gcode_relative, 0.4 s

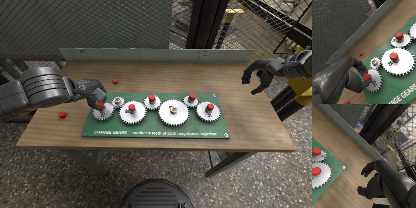R 448 -340 110, 0 0 -100, 99 12 0, 36, tips 14 21 124, 24 72 125, 7 73 125, -10 40 66, -21 39 60. L 404 205 65, 0 2 -100, -99 14 0, 16, tips 15 -30 124, 24 -61 125, 7 -62 125, -10 -43 56, -22 -41 51. Base. Head 0 50. Camera 99 -1 483, 59 0 -81, 0 -100 0

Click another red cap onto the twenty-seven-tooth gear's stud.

T1 G91 G1 X-0.6 Y0.0 Z0.3 A0.0 B0.0 C0.0 S35.5
T2 G91 G1 X-0.1 Y0.0 Z-14.3 A0.0 B0.0 C0.0 S1.0
